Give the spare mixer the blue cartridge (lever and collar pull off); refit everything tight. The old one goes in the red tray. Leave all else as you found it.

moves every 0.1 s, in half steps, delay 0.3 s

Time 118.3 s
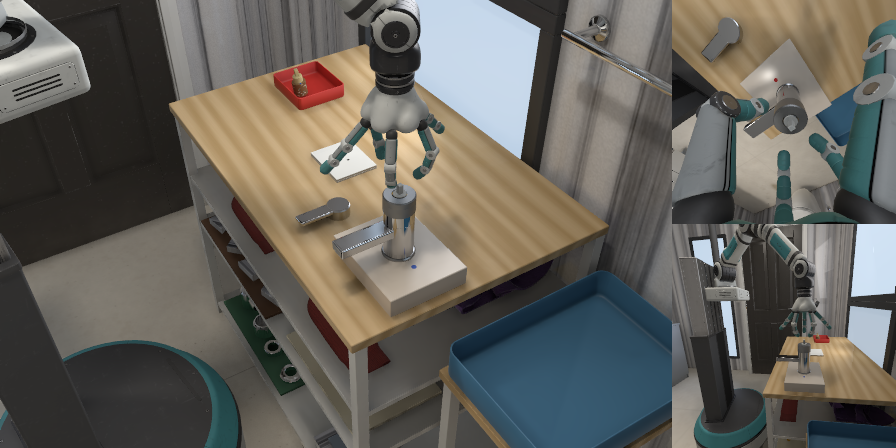C540 R513678500500600500546500411067t500459647i613464629m525534646r475534647l391465632e436548504

R440576583
R446584575500498500500
R451590564
R462592552503498499500
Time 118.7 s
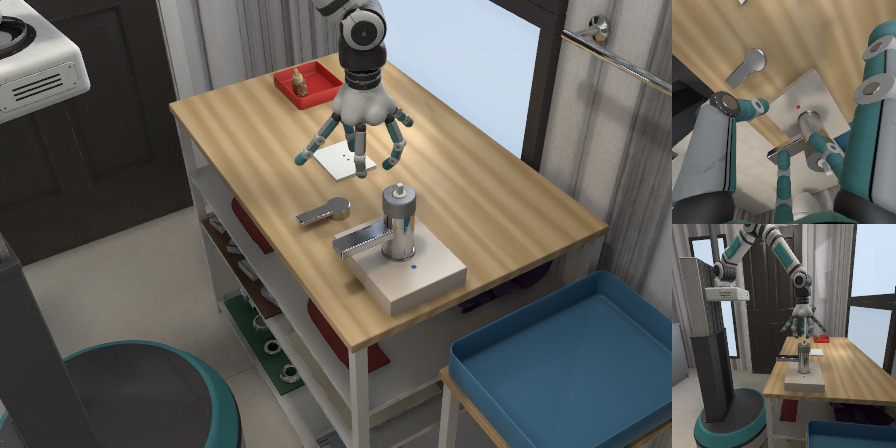C540 R499692521500600499547499412067t500459647i613464629m525534646r475534647l391465632e436549514

R473588535
R484574520
R490558510
R495538504
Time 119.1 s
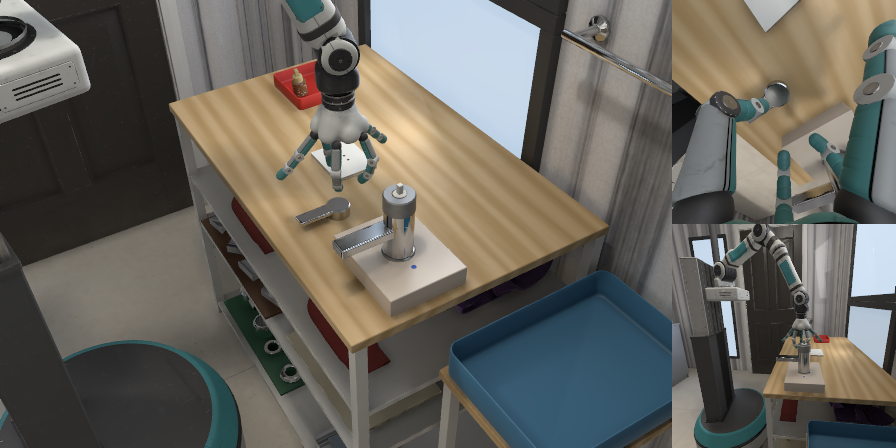C540 R491710532500600500549500413067t500459647i613464629m525534646r475534647l391465632e441561522

R496516499
hold
hold
hold
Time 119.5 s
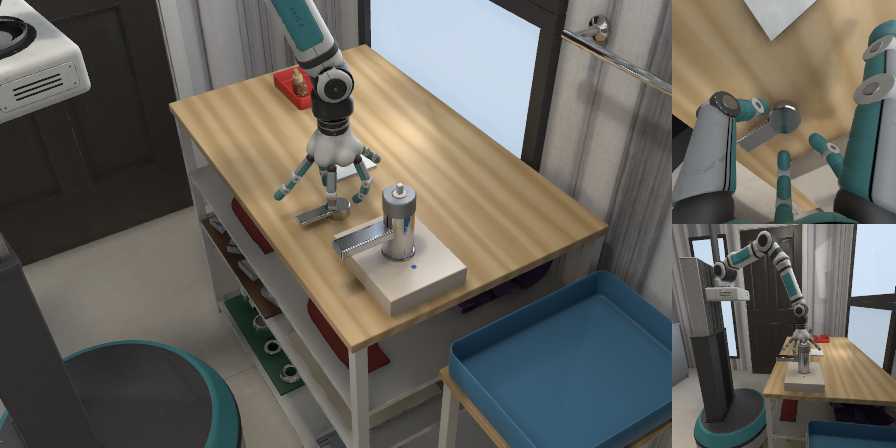C540 R489721534500600500549500413067t500459647i613464629m525534646r475534647l391465632e443568524

hold
hold
R501498498
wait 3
R501514498500498500500
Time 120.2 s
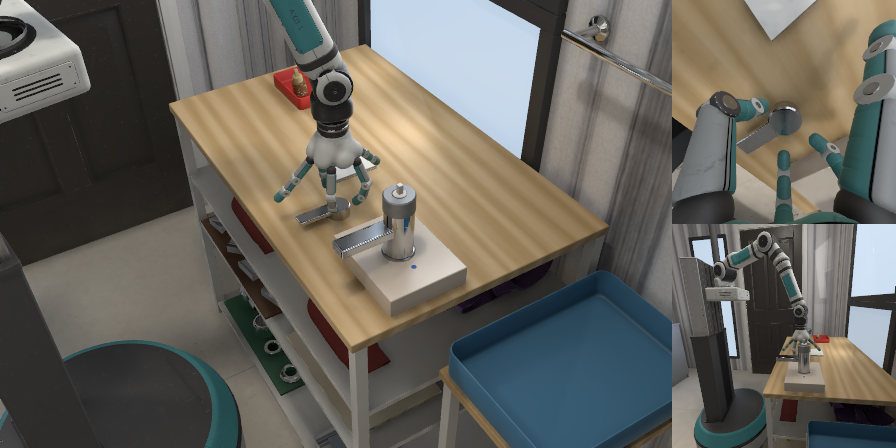C540 R490721534500600500549500413067t500459647i613464629m525534646r475534647l391465632e443568523

R501532498t500502500m499499500r501499500
R499536497t500505500m497496500r503496500
R498528499t500508500m495493500r505493500
R497516498t500510500m494491500r506491500
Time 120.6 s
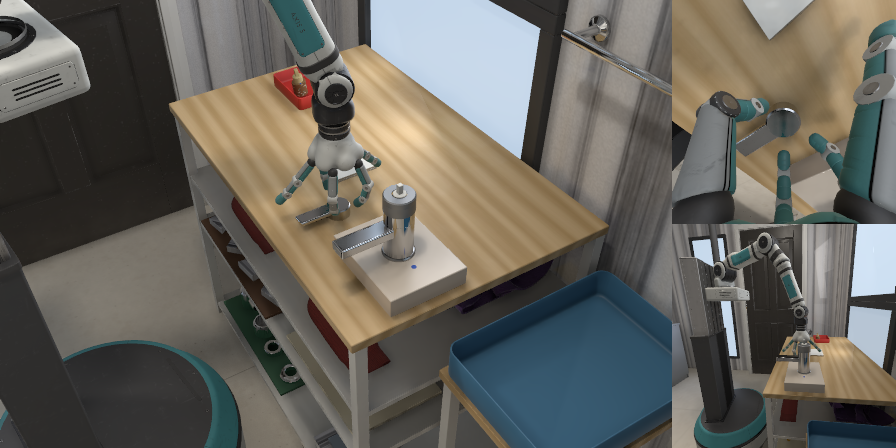C540 R490725534500600500549500413067t500459647i613464629m524534646r475534647l391465632e444572523

Rt500510500m493491500r507491500
Rt500509496i498500502m495493497r505493497l498499498
Rt500520489i495501504m490486491r511485491l500499500
Rt500531480i494502505m484478484r517477483l503501502
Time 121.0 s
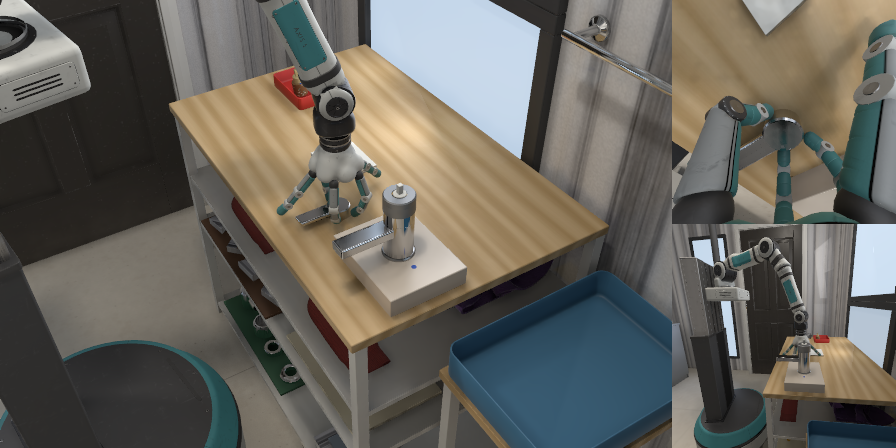C540 R490729533500600500549500413046t500469647i613464629m518525647r481526647l391465632e445575523

Rt500532479i494502505m483477484r518476483l505502504
Ri494502505r517475482l506502505
Ri494502505m483477484l506502505
R499494502i494502504l506502504
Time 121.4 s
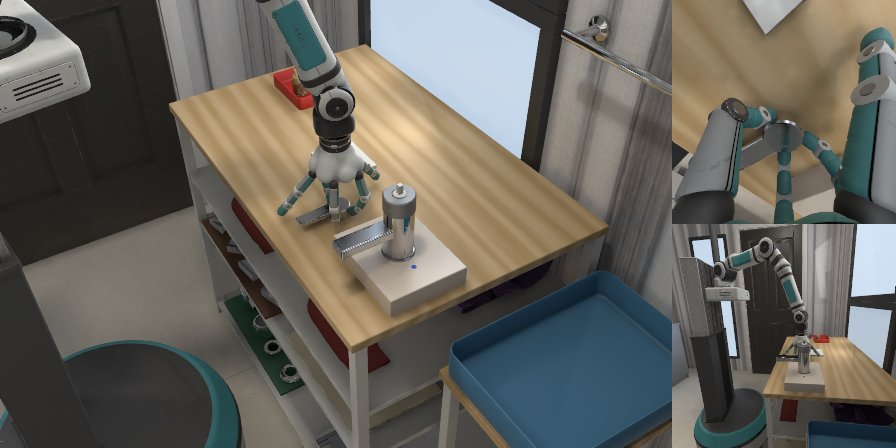C540 R490729533500600500549500413042t500472645i607465634m517523645r483525645l394466635e445575523

R499476502i494502504l503501502
R499452497i494502504r517474482l502500501
R503426492i494502504l504501502
R507406486
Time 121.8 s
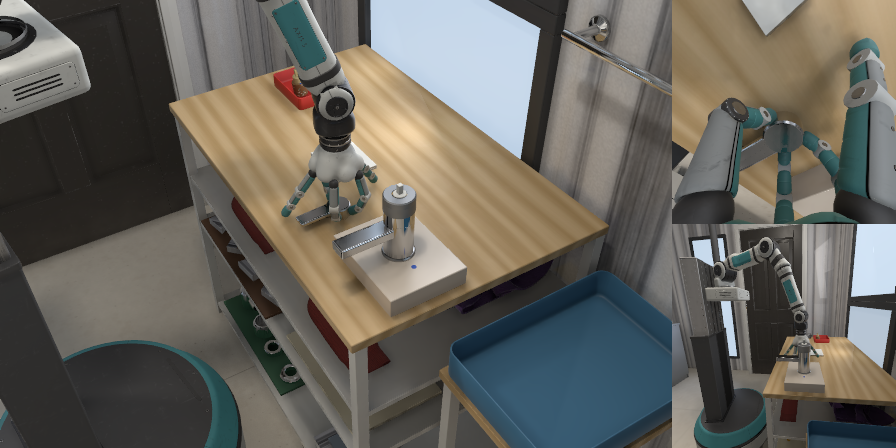C540 R490727534500600500549500413042t500472645i600467640m517523645r483525645l401468640e445573524

R515392474l504502502
R525388461l504502502
R535392446l505502502
R543402435
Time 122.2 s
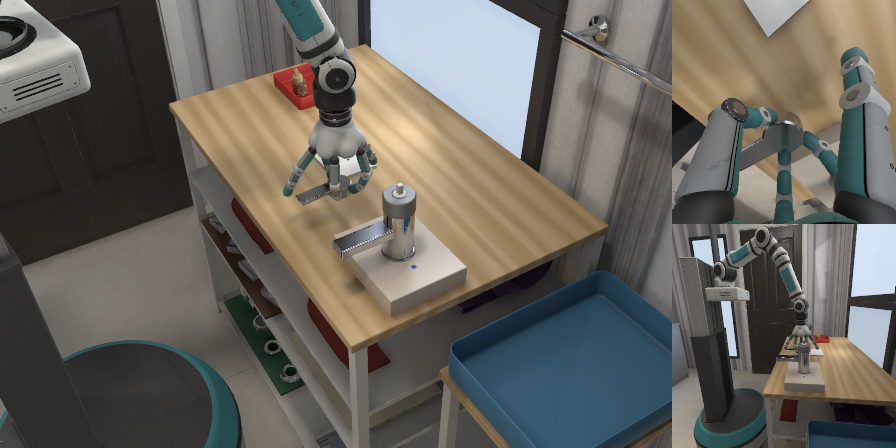C540 R492708530500600500549500413042t500472645i594469643m517523645r483524645l405469642e440558520

R550414425l504501502
R554426418
R556440415
R554456418
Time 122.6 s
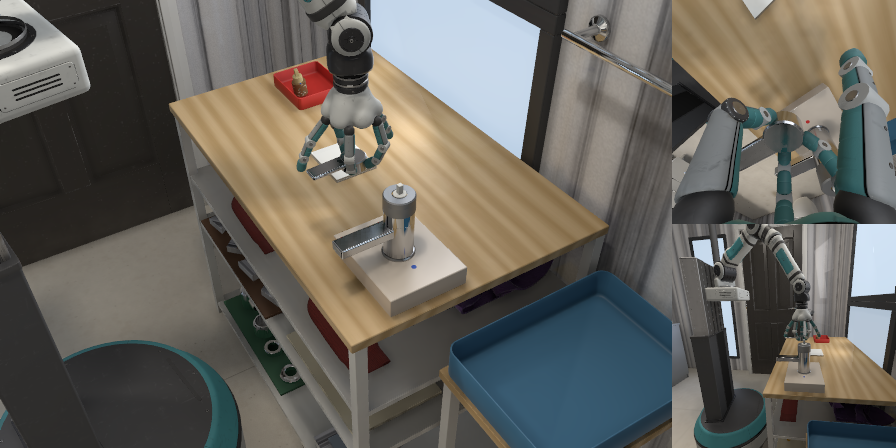C540 R501687517500600500549500413042t500472645i594469643m517523645r483524645l410471644e435547511

R547474428
R539488440
R527504458
R514516476
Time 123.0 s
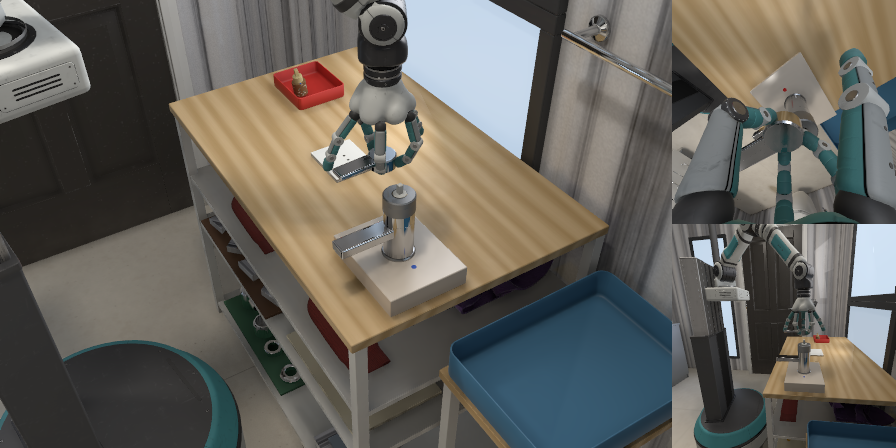C540 R513677499500600501549501413042t500472645i594469643m517523645r483524645l411471645e436548502

R504512491m482478484r516473482
hold
R497496501
hold
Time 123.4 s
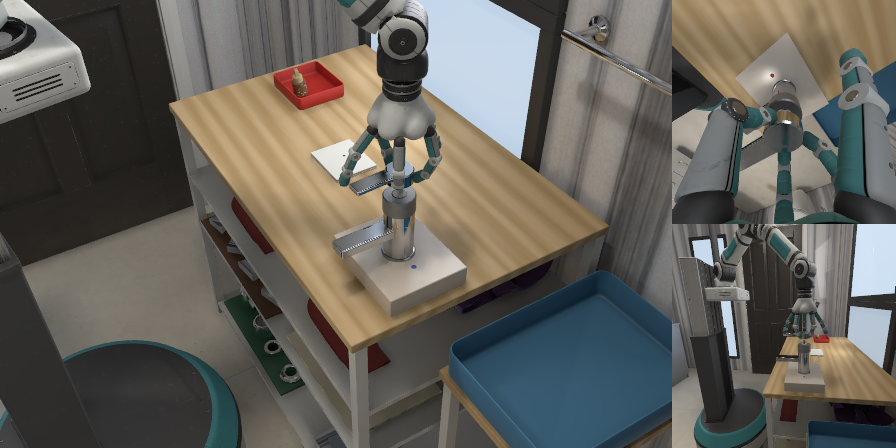C540 R518679493499600500549501413042t500472645i594469643m517523645r483524645l411471645e438553499

hold
hold
hold
R496496502
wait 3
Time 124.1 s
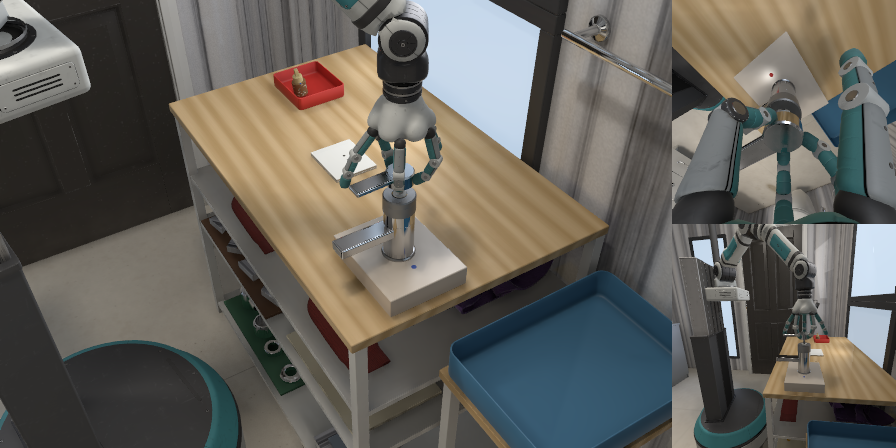C540 R518679493500600500549500413042t500472645i594469643m516524645r482524645l411471645e438553499

R497500501
R496504502498502499500
R498506503
R499508502m484477485r518474481
R498508499
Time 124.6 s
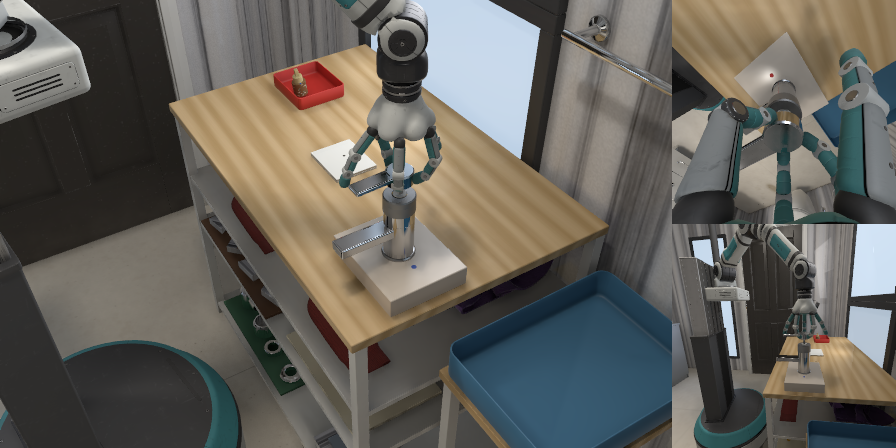C540 R518680493500600500549500413042t500472645i594469643m516524645r482524645l411471645e438553499

R496508499
R496510499
R497514501
R497512501
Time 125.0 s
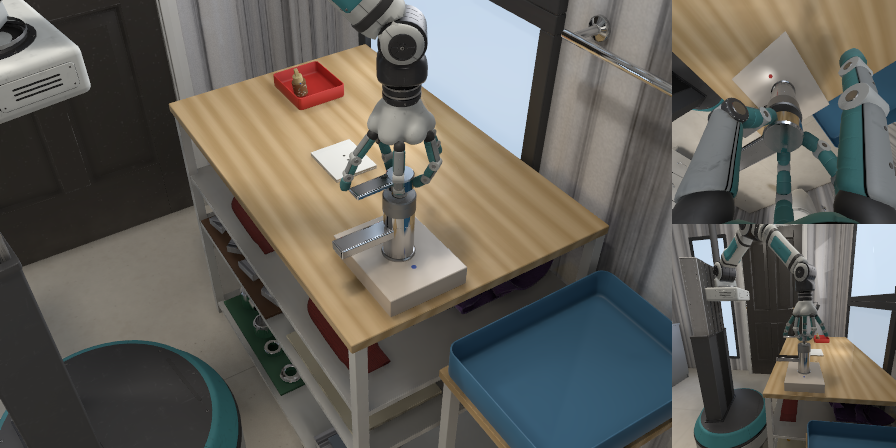C540 R518681493500600499549499413042t500472644i594469643m517523645r482524645l411471645e439554500

R496506502
R496506502
R497508501
R497510501
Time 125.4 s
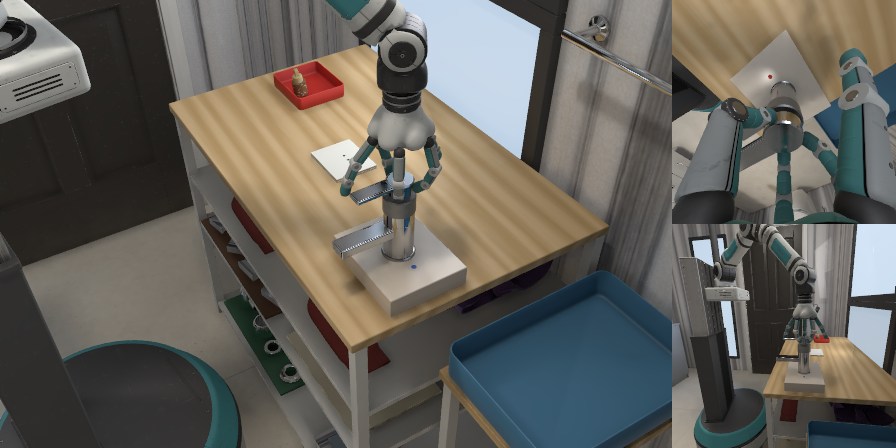C540 R518684493500600499549499413042t500472644i594469643m517523645r482524645l411471645e440556499

R497514501
R497518501
R497522501t500530482r517473482
R497526501t500531480m484476484r518475484
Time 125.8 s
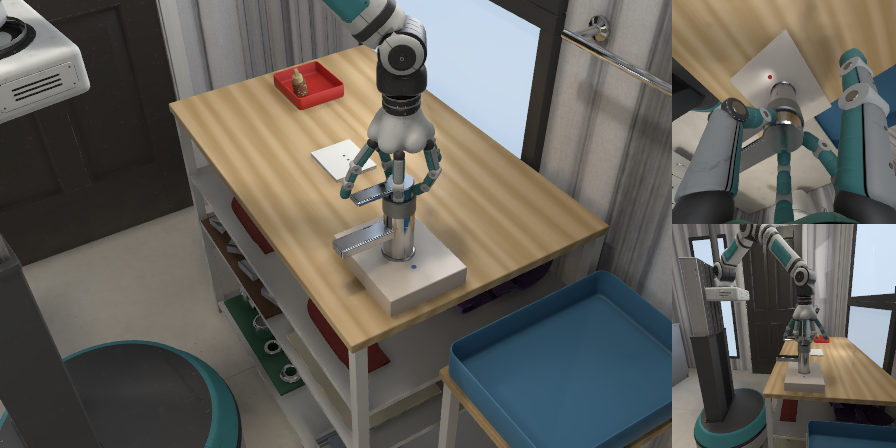C540 R518685493500600499549499413042t500472644i594469643m517523645r482524645l411471645e440557499

R496530499
R497530501
R497530501
hold
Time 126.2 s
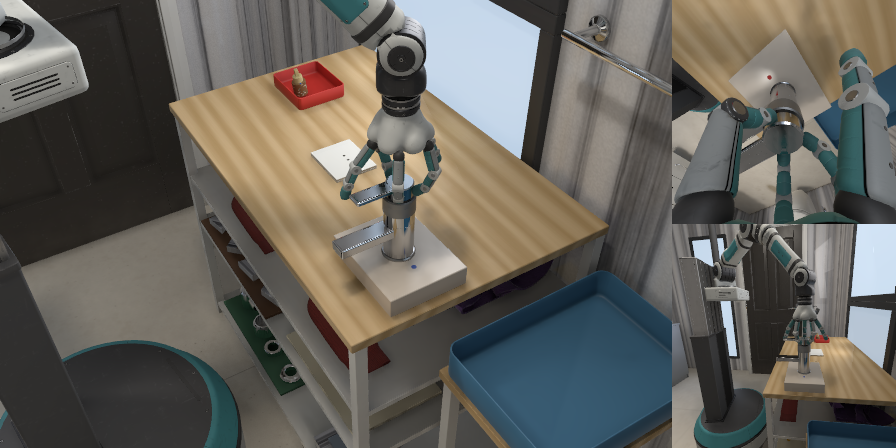C540 R518686493501600499549499413041t500473644i594469643m516523644r482524644l411471645e441557499

hold
R497520501
R497510501
R497502501502500501500
R497494501
R497494501
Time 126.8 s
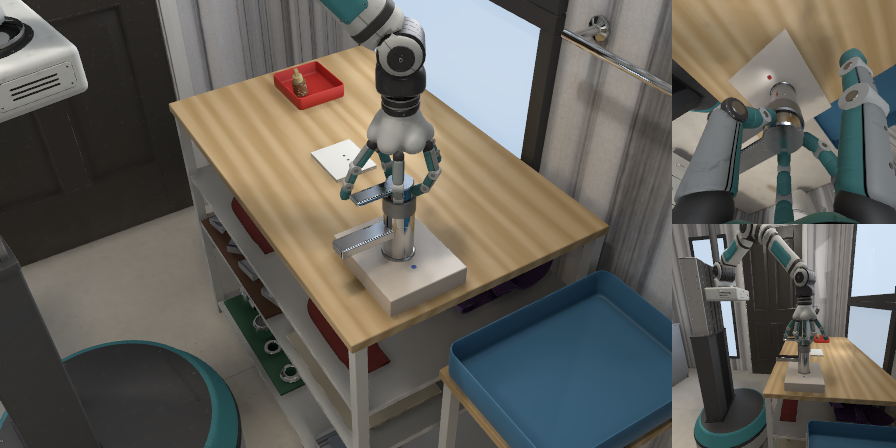C540 R518686493501600499548499413042t500473644i594469643m516524644r482525645l411471645e440557500

R497494501
hold
hold
Rt500517491m491487493r510486493
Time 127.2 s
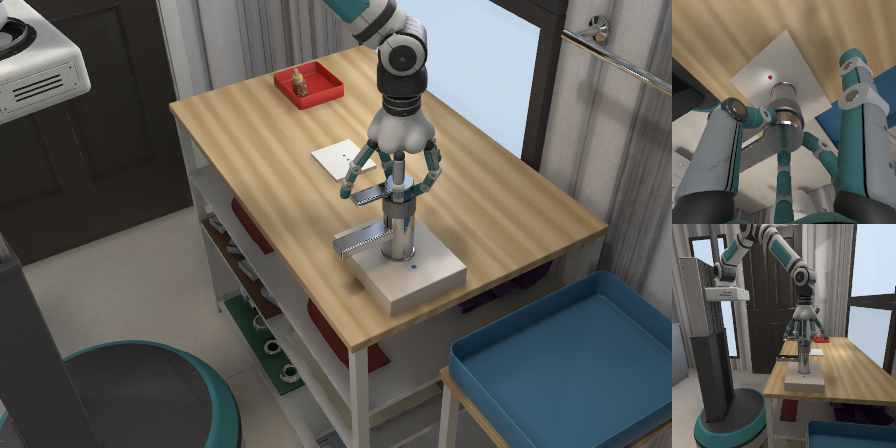C540 R518685493500600500548500413042t500472644i594469643m517524645r482525645l411471645e440556499

R497496501500498500500t500501500m500499500r500499500
Rt500499500m500501500r500501500
hold
Rt500500499m500500499r500500499
R497496501t500500499r500500499
R497478501t500496500i501500499m503503500r498503500l498499499
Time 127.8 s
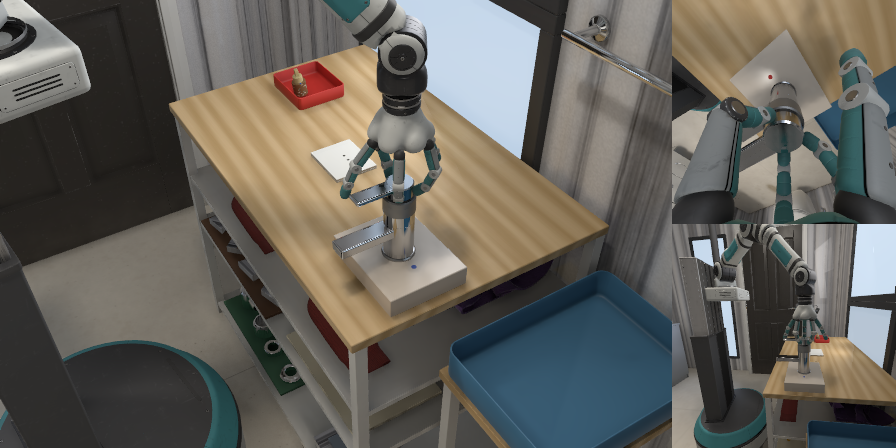C540 R518685493500600499549500413046t500470645i594469643m518526645r481526646l411471645e440556500

R496456499501502498500t500488501i510497493m508509501r494508501l488496493
R487436501t500485502i514495490m510512501r492511501l484495491
R479424502t500485502i513496491m509512501r492511501l482494488
R463418504t500488501i510497492m507510501r493510501l488496491
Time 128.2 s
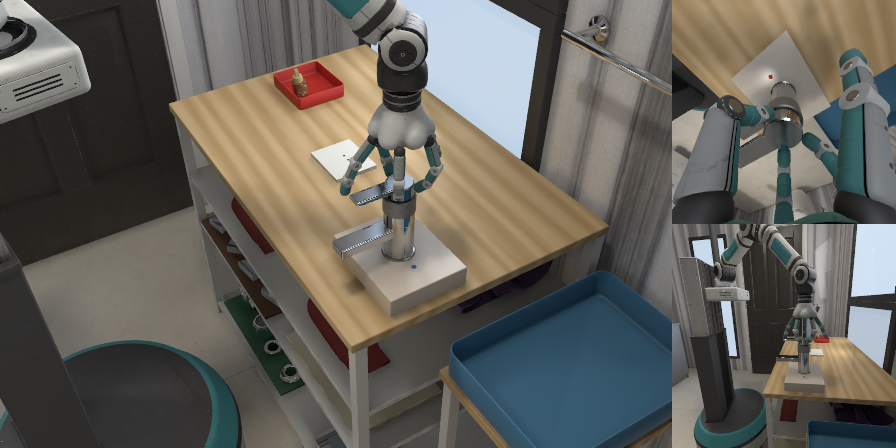C540 R518681493500600500549500413055t500465645i596469642m520529645r479529646l408470644e439553499

R449422504i506498495
R443436505i503499497l496499497
R446452504i504499496
R453472504i503499497l496499496
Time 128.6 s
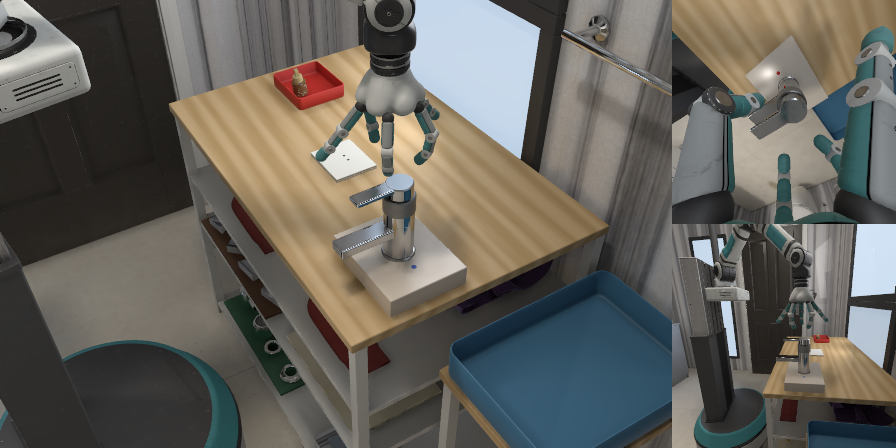C540 R509662494501600500548500413087t500448646i610464632m530542647r470542647l392465633e429539500

R464488502
R480496501i503499497l498499498
hold
hold
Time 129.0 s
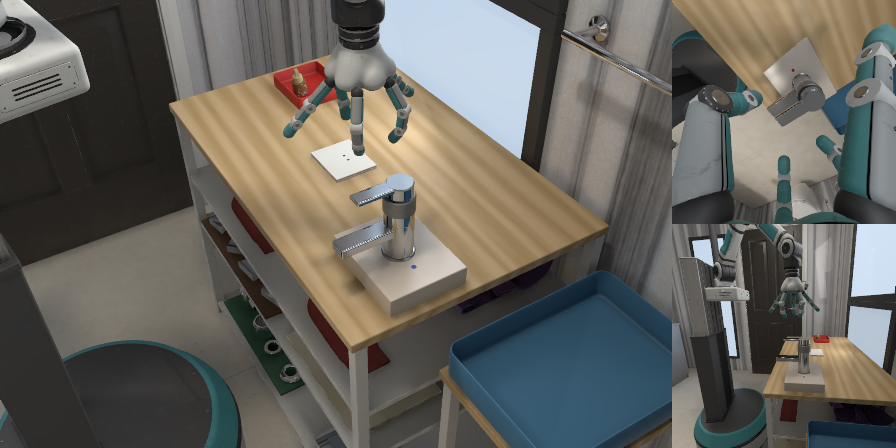C540 R501657495501600500548500413089t500448646i611464631m531542647r469543647l388464630e422530501

hold
hold
hold
hold
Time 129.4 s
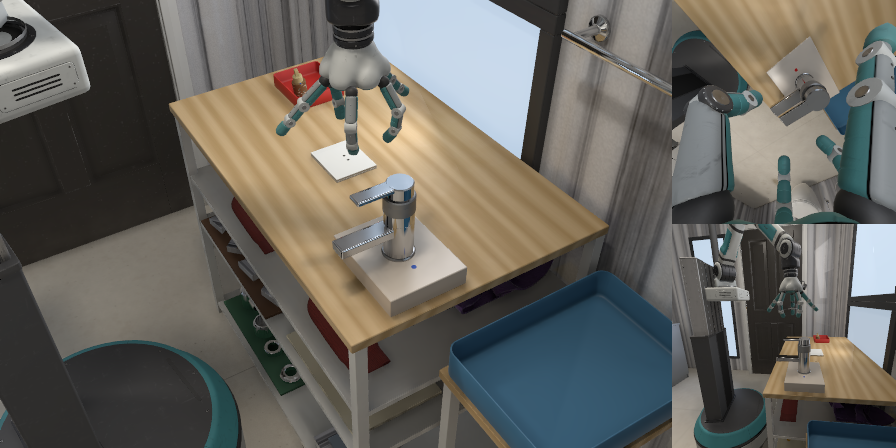C540 R500657495500600500548500413089t500448646i611464631m531542647r469543647l387463629e421530501

hold
hold
hold
hold
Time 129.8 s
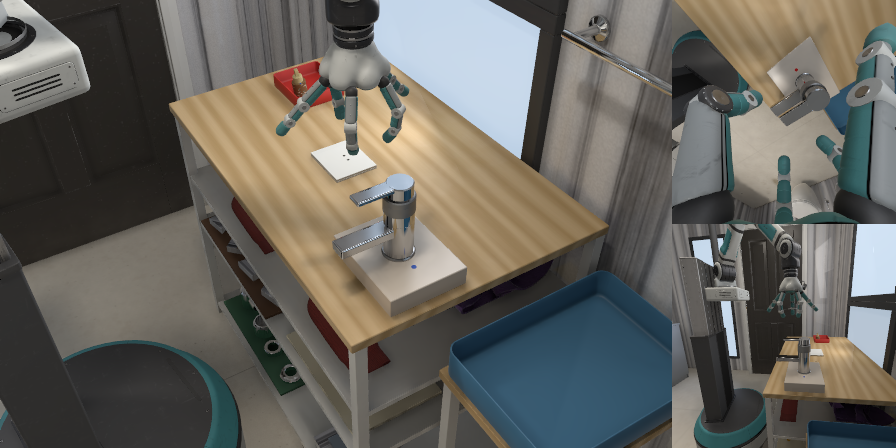C540 R500657495500600500548500412089t500448646i611464631m531542647r469543647l387463629e421530501

hold
hold
hold
hold
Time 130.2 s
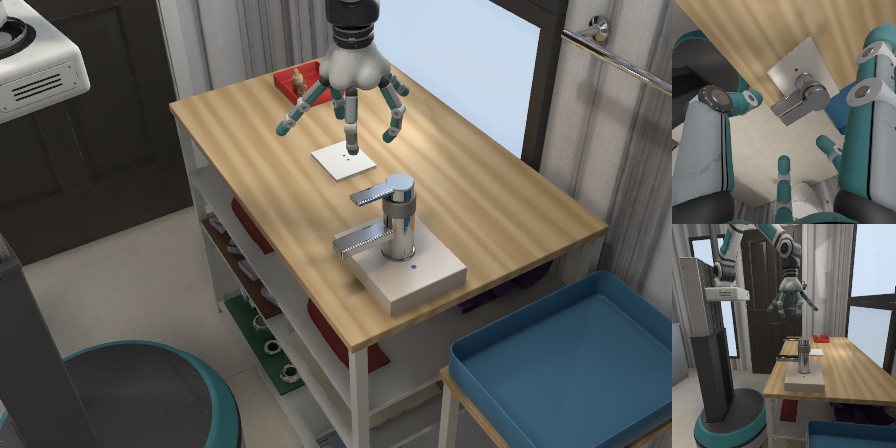C540 R500657495500600500548500412089t500448646i611464631m531542647r469543647l387463629e421530501

done
